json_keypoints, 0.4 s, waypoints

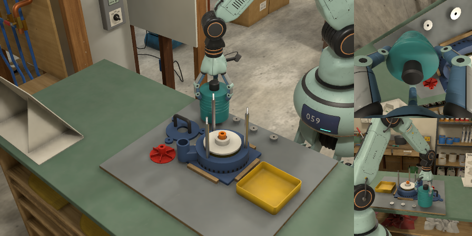R 340 -284 995, 0 0 -100, 84 54 0, 95, tips 0 -57 147, 48 27 146, -47 26 147. Camera 1331 507 1802, -58 -57 -58, -67 74 -6
{"arm": {"points": [339.7, -284.0, 1114.8, 291.7, -315.4, 994.8, 388.1, -252.8, 994.9], "thumb": [0.0, -56.9, 146.6], "index": [48.3, 27.1, 146.5], "middle": [-47.1, 26.3, 146.6]}}

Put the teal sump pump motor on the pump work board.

{"arm": {"points": [339.1, -283.1, 1106.3, 297.4, -310.5, 986.3, 381.2, -256.1, 986.4], "thumb": [0.0, -13.0, 136.0], "index": [-8.8, -4.6, 118.3], "middle": [9.7, -5.5, 117.6]}}
